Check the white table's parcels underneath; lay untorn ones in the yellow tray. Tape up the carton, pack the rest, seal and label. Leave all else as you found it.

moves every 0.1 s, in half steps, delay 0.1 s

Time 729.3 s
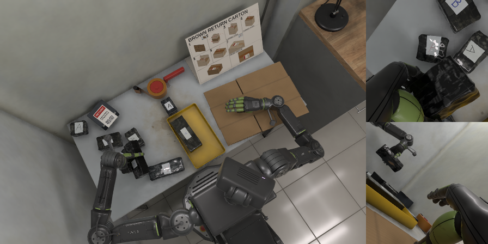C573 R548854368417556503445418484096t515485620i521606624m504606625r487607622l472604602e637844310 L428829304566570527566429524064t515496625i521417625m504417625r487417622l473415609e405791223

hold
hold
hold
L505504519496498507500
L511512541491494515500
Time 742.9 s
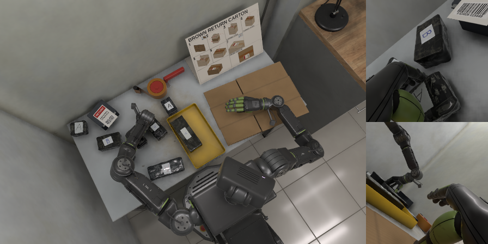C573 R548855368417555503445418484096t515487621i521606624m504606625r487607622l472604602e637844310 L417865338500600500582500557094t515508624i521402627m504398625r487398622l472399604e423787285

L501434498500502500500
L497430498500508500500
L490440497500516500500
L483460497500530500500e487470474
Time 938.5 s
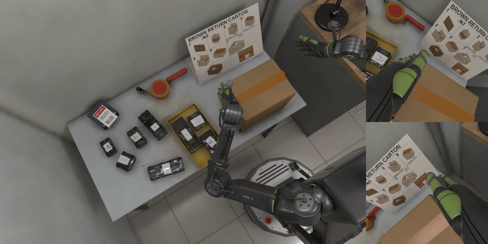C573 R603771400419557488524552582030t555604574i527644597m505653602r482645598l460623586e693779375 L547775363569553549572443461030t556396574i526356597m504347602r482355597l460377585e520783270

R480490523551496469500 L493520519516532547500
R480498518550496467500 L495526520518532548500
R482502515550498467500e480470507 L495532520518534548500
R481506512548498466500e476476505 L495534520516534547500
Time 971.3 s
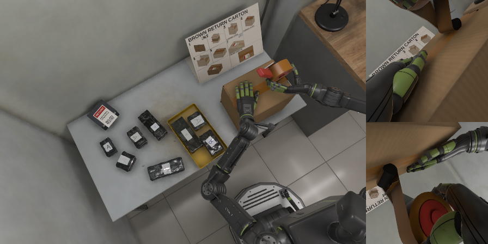C573 R593784386452492587416534457096t513496625i520611620m503613622r487610620l472608600e703769321 L561824367502591542495542409025t555396574i527360602m505352607r483358601l460377585e516813264

L550494443523498512500i500496496m499495495e505534480
L576502478538496518500i500498499m499494494e540548498
Rr502489503 L596506499548494521500i500499499e570562504
L599510505552494522500i500499500m500498498e582564502
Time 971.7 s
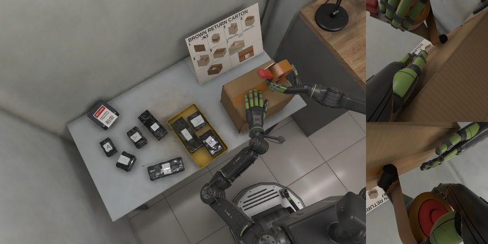C573 R593784386452492587416535457096t514496625i520611620m503613622r486610620l472608600e703769321 L571821357494583556492556417028t555396574i527357597m504349604r482356598l460377585e518820260

L585516506547496519500e574554497
L562528504536498514500
L530542504518500508500i500500499
L508552502505500503500i500499498
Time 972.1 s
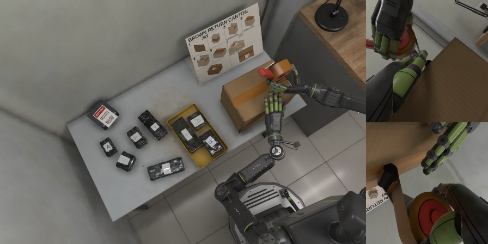C573 R593784386452492587416534457096t515496625i520611620m502613622r486610620l472608600e703769321 L588824360481558579486578439030t555396574i527356597m504347602r482355598l460377585e533832260

L499548502
L497540501i500499499
L496534500i502502502
Rt502530502 Li503503504
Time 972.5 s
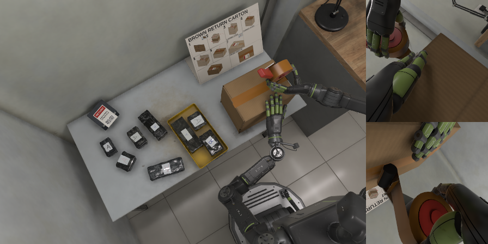C573 R593784386452492587416534457096t515496625i520611620m502613622r486610620l472608600e703769321 L589832361481555582485581443032t555396574i525352591m504347602r482355598l460377585e536836257

Li504505506
Li504506507
Li504507508
R490508494498500499500 L495522501i505508509
R478506490499500497500t501530502m502488502 L495520501496500502500i505508509r501500500l500500501
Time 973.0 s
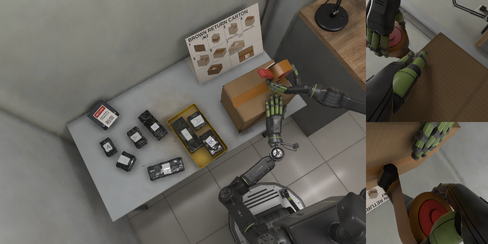C573 R593784385452492587416534457096t515496625i520611620m502613622r486610620l472608600e703769321 L590832361481554582485581443033t555396574i525351590m504346601r482355597l460377584e536836257

R466506482499500497500e485516510 Li505509510m500501501
R456506476500500496500 Li505509509l500501502
R452506472500500496500 Li505508508
R450506470500500496500 Li505507507m500499499r499500500
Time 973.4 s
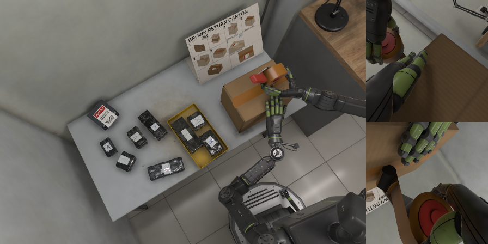C573 R586784381452493587418538458096t513496625i521611620m503613622r487610620l472608600e699772323 L590832361481554582485581443031t555396574i526353593m504347603r483355597l460376584e536836257

R449506472500502496500 Li505507506l501503504
R446506470503500495500e457516518 Ll501504504
R444506469503500495500t504530502e455506517 Li505505504
R442506468501500494500 Li504504503l500503503
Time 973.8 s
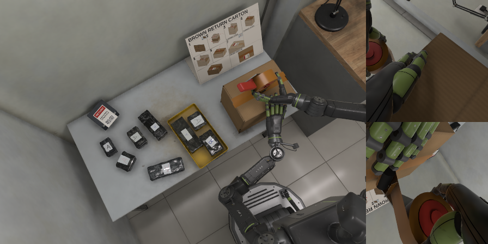C573 R575784375452492587419543459096t512496625i521610620m503613622r487610620l472608600e691776326 L589832361481554582485581443030t555396574i528357596m504346601r482355597l460377585e536836257

R443506466500500496500 Li504502501l500501501
R445506467500500496500t506530502m500489501r501488503 Li503502502m500501501
R445506467501500494500e446502512 Li502505506l500501501
R445506467501500494500e446498510 Lr501501501
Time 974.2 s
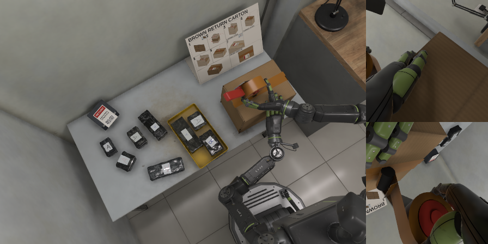C573 R563785368452493587421548461096t513496625i521610620m503613622r487610620l472608600e680776330 L589833361480554582485580443031t555396574i529356594m504346601r482355597l460377584e536836257

R453506470500500496500e452500507 Li501506507m500501502l500502502
R463506476499500497500e460502504 Li501506507l500502503
R479506488e476504502 Li500506508m501502502l500501502
Li501503504
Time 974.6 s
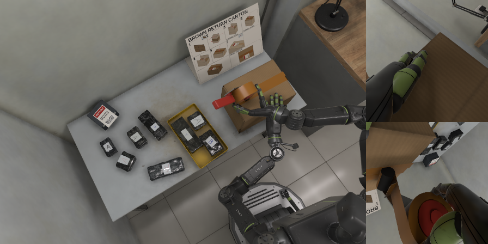C573 R554785363452492587424552462096t514496625i521610620m503613622r487610620l472608600e670775331 L589832361481554582485581443031t555396574i528357596m504344599r483355598l460377585e536836257

Li500504505m501503503
Ri497492503 Li500506507
R497506498
R487506495498500499500 Li500507508l501502502
R475508487499500497500
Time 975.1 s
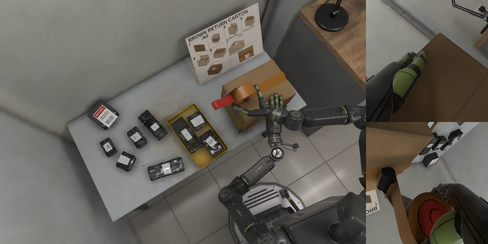C573 R554785362452492587424553462096t514496625i520611620m503613622r487610620l472608600e669775331 L589832361481554582484581443030t555396574i527355595m504348603r483356598l459376584e536836257

R463508480500500496500 Lm500500499l502502503
R454510475501500494500e453498500 Li501507509
R452510474501500494500e450494498 Li501508509
R452510474500502496500e451492497 Li501509510m500499500
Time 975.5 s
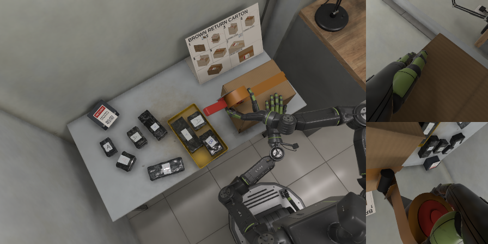C573 R546786358452492587427558464096t513496625i520611620m502612622r487610620l472608600e661774331 L589832361481554582484581443030t555396574i527354594m504348602r483356598l460376585e536836257

R458508477500502496500e452496495 Ll501503503
R463508480500502496500t507531502m502489501 L495522501
R468506483499502497500 Li501509510
R472506484499502497500 Ll501501501
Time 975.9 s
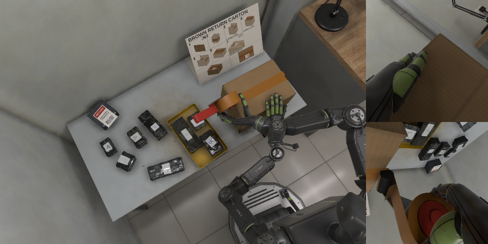C573 R537787353453492588429562467096t516497625i520611620m503613621r487610620l472608600e650772330 L589832361481554582485581443030t555396574i527355595m504347602r483356598l460378587e536836257

R477498488502502497500t498529502i498490503m502487502 Li501510511m500500499l501500500
R478500487503502495500t494528501 Li501510511
R483508490505504491500t493528501 Li501511512
R488512493506504490500t492528501i499489504r502488503 Li501512512l500501501
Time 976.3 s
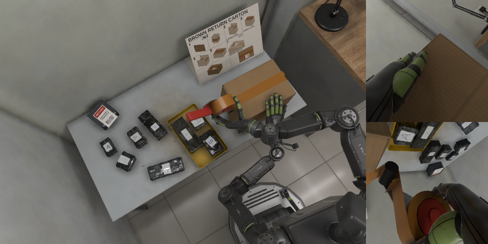C573 R532789351454493589431566470096t521498626i520613619m503614621r487610620l472608600e643772329 L589832361481554582485581443031t555396574i527354594m504347602r483356598l461378586e536836257

R497512501503504490500t492527501e489488496 Li500512513m500500501
R507510504502502492500t492527501r503488503
R512506507503500495500 Li500512512m500500501
R513504505t492527501i499489504m502486502
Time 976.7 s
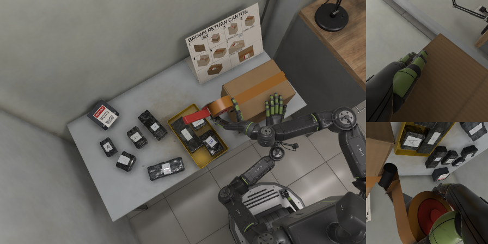C573 R532792351456494589436572473096t518498625i520613619m503614621r487610620l472608600e640770327 L589832361482554582485581443031t555396574i527355595m504346602r483356598l461378586e536836257

Lm500500499l499500500
R505500503501502498500 Li501512512m500501501
R505498503501502498500 Lm500501500
R505498503
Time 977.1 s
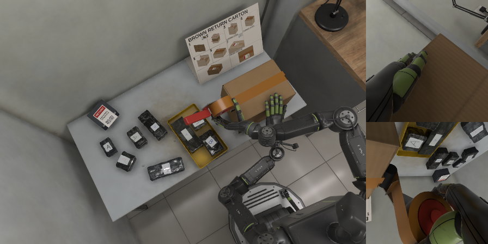C573 R533792351455493589436572473096t516498625i520613619m503614621r487611620l472608600e641771328 L589832361482554582485581443030t555396574i527356596m504346602r483356598l460378586e537836257

Rt492527501i500489503m503486502 Ll500499500
R505504503
R503510502502500497500
R502518504504502493500 Ll500501500
